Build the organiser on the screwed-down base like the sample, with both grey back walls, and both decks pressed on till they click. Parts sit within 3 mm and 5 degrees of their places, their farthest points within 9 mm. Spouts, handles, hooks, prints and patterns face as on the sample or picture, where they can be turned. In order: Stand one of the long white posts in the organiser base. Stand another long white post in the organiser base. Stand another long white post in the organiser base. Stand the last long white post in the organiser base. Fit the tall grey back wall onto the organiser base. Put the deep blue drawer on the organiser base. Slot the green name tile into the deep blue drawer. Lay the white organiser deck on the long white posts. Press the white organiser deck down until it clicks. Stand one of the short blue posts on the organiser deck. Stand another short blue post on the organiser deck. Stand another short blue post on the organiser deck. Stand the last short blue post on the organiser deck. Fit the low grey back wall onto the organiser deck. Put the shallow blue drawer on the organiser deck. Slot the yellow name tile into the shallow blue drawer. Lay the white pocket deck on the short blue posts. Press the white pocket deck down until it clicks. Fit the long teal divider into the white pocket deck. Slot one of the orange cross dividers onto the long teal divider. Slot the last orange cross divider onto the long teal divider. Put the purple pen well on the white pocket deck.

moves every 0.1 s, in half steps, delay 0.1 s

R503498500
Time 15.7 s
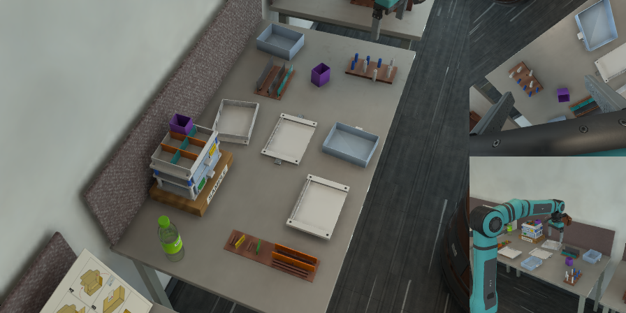C552 R589729542500600500429500430110

R501472496
R501432490
R500404483500492500500
R501400479500482500500
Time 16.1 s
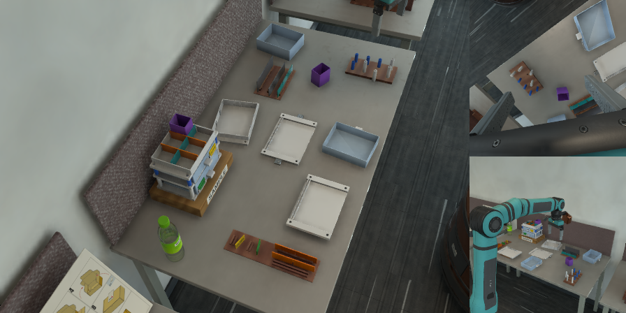C552 R589721540500600500429500429110

R501412479500470500500
R501422477500462500460
R503426476500458500460
R502428473500456500460
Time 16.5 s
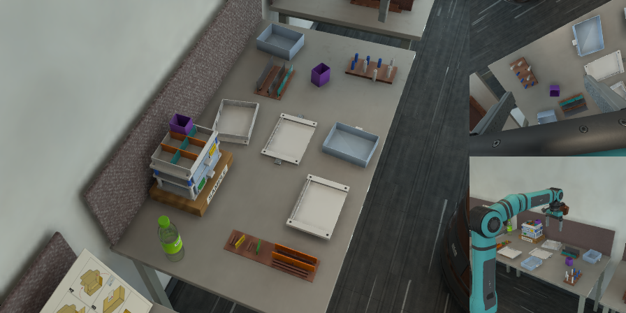C552 R588707537500600500444500417086

R502442477500466500478
hold
R502484495500492500500
hold
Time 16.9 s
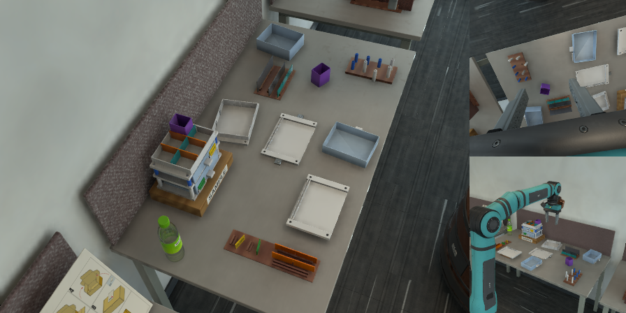C552 R588700534500600500457500410064

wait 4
R504496500
hold
hold
hold
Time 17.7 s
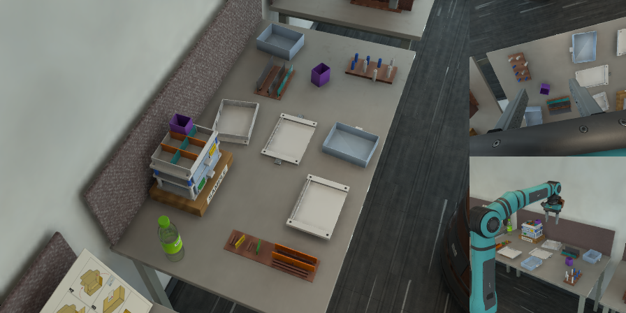C552 R589700534500600500458500409064

hold
E491510
E468536
E438569
E413596
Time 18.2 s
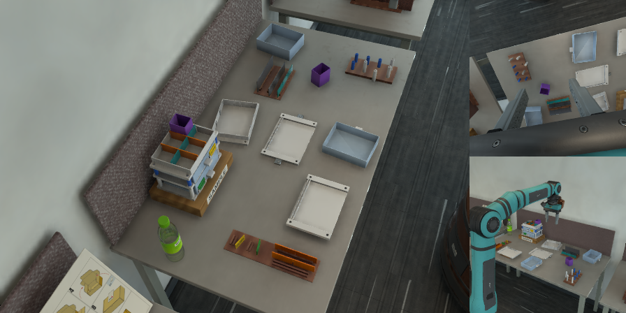C552 R589700534500600500457500409064

E404606
E415595
E442565
hold
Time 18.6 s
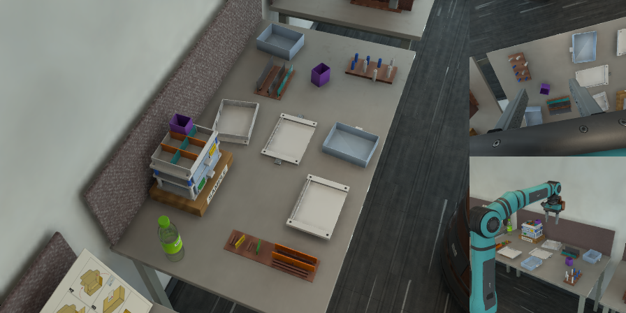C552 R589700534500600500457500409064

hold
hold
hold
hold
hold
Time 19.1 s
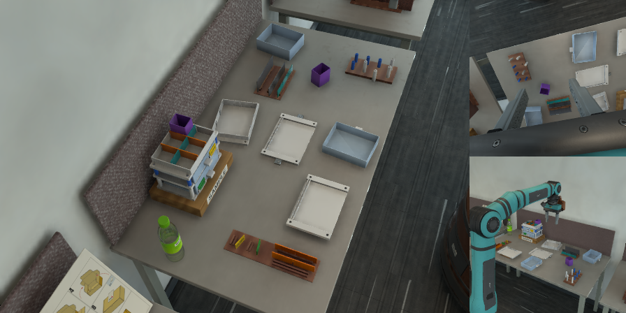C552 R589700534500600500457500409064

R504514514
R508534527
R510572540
R510602546
R512626550
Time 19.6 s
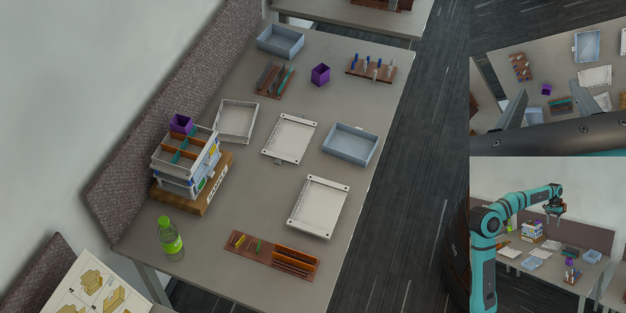C552 R589707538500600500457500409064

R512634550500500500466
R512636550
R512636550
R512638550
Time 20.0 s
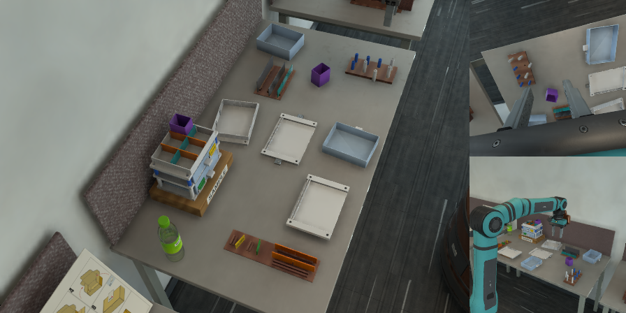C552 R591729547500600500457500409030

R512638550
R512638550
R512638550
R512638550
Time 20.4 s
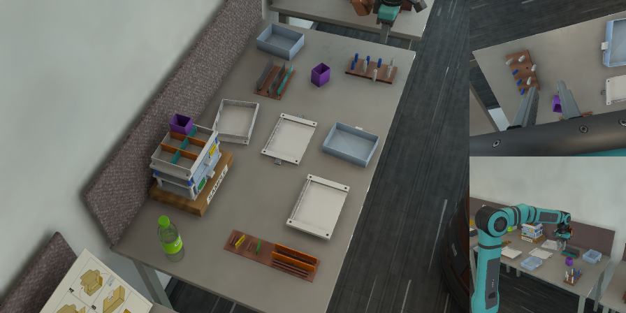C552 R592753555500600500457500409030

R512636550
R510636550
R510630546
R508592532
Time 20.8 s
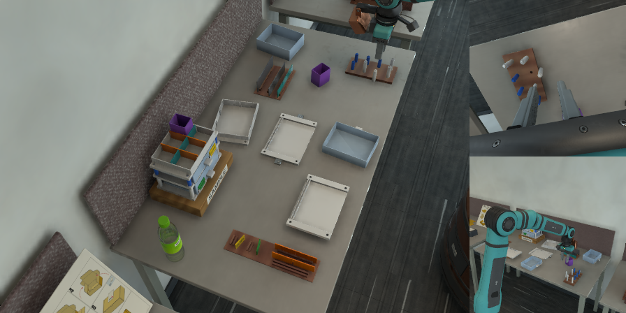C552 R594776564500600500457500410030

R506550517
hold
hold
hold
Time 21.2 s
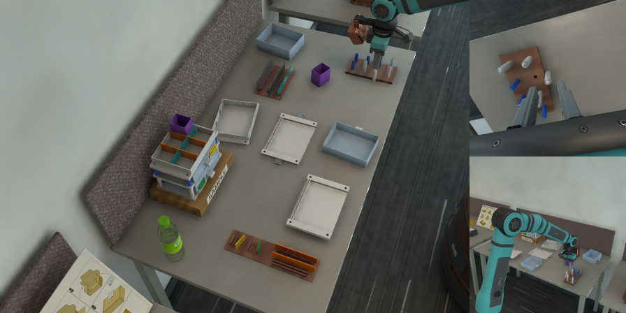C552 R595785567500600500457500409030

hold
hold
hold
R500496500
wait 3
R502518499500498500500
R501540497
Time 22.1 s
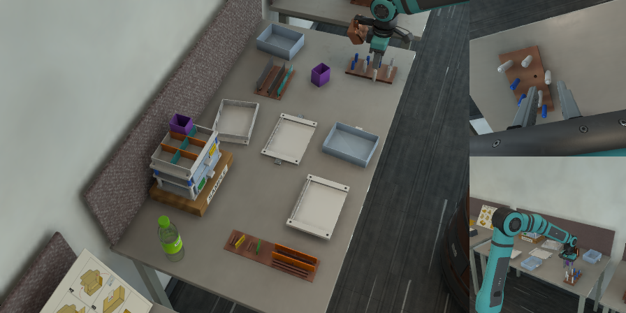C552 R594785567500600500457500409030

R499572498498498501500
R500586500
R502572499
R502544499
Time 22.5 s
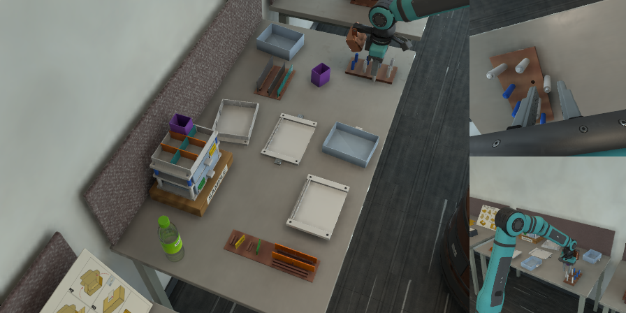C552 R594797567500600499458500409030

hold
hold
R502500499
R502498499500500500470
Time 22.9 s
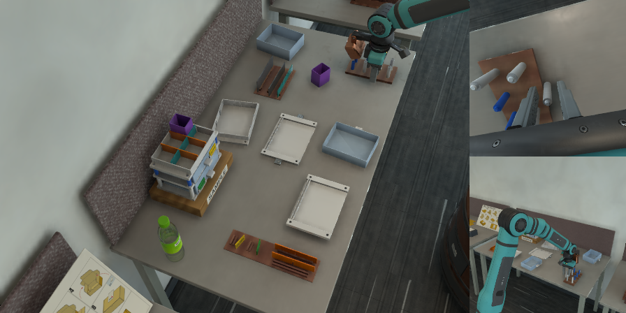C552 R594800567500600499458499409030

R502498499
hold
hold
hold
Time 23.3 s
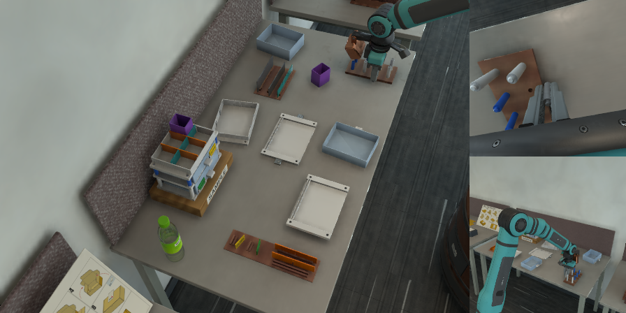C552 R594800567500600499458499409010

hold
R502480499
R502448499
R489422490
R463410471
R433424449
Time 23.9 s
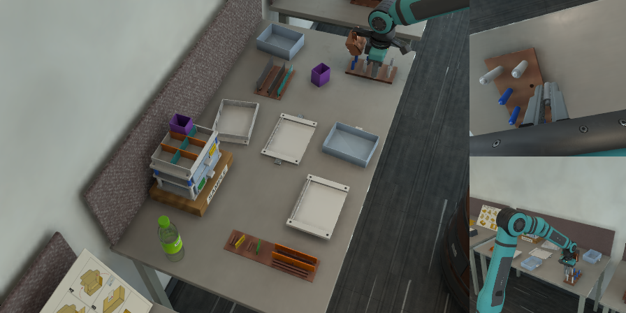C552 R593792566500600500458499409010

R410446431
R396466420500500500500
R389478414
R388484412
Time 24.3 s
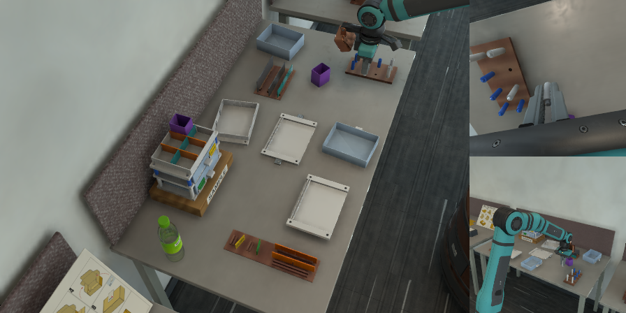C552 R579784555500600500458500409010

R385486411
R385488411
R385492411
R388494412
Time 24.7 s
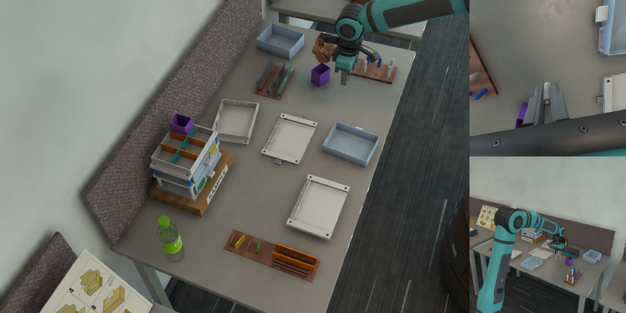C552 R560782541501600500458500409010

R386496413
R386498413
R386500413
R386502413
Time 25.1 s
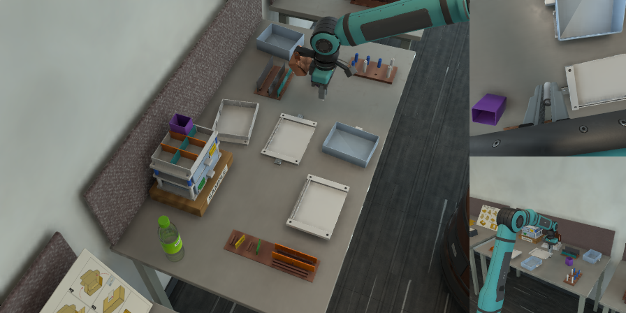C552 R540782526500600500458500409010

R386502413
R388506412
R388508412
R388510412
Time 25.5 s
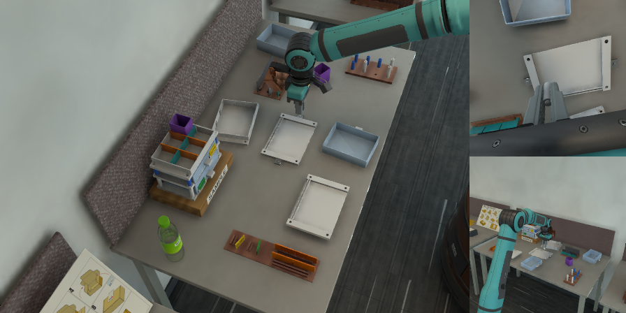C552 R521783512500600500458500409010

R388512412
R396530420
R412554432
R438562451
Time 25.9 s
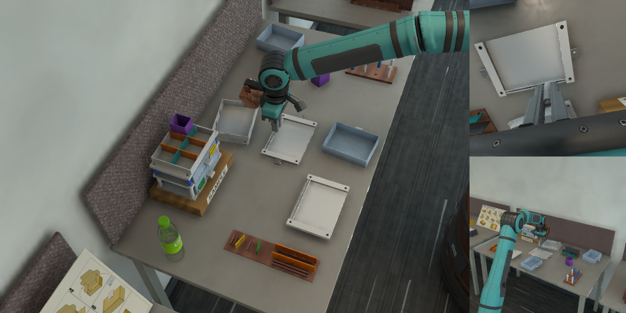C552 R503787498501600500458500409010

R466542474
R488518488
R498500496
hold
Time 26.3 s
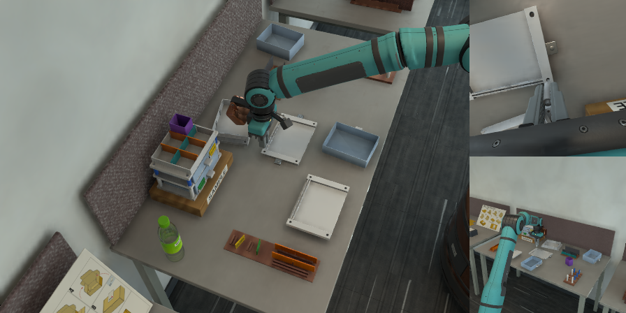C552 R497794494500600500458500409010

hold
R503510501
R503524501
R503530501
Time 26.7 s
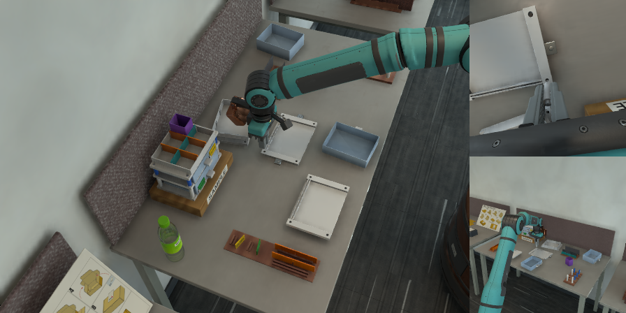C552 R497796493500600500458500409010

R503528501
R503528501
R503530501
R502526499
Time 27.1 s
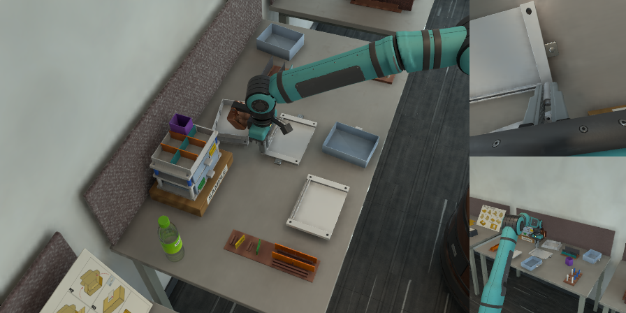C552 R497799494500600500458500409010

hold
hold
R502512499
R502502499500500500520
R503498501
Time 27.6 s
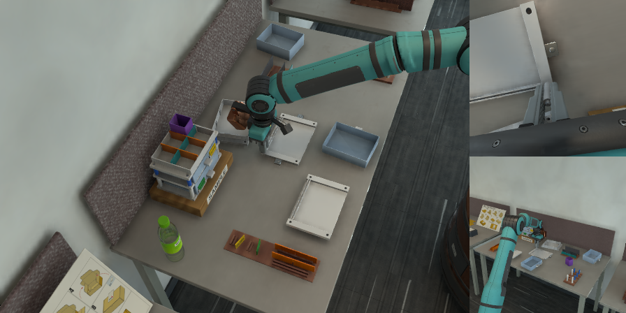C552 R497799494500600500458500409018

hold
hold
R504484498
R502450499
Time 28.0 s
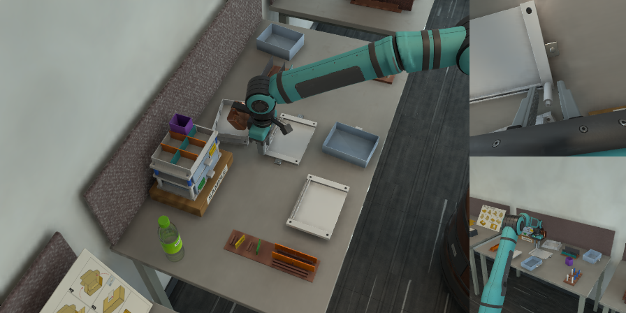C552 R497799494500600500458500409030

R505410502
R522386519
R544390539500498500500
R570420563500496500500
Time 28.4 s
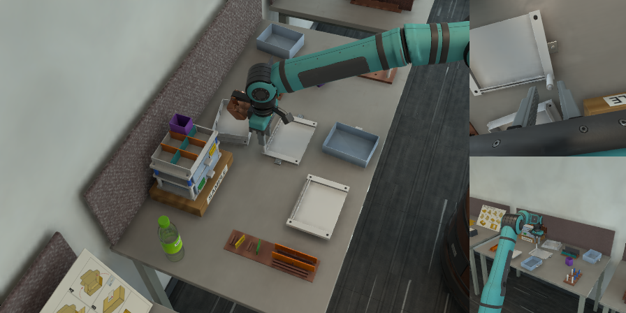C552 R500784496500600500459500409030

R589450580500494500500
R600472592
R604484594500494500500
R606488596
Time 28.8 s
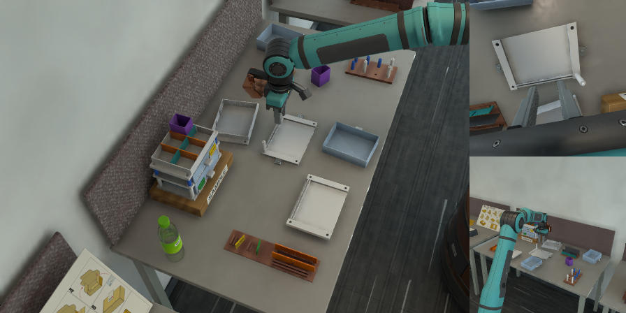C552 R515778510500600500461500408030

R607490596502494499500
R608492596502494499500
R607494595502494499500
R606496596500494500500
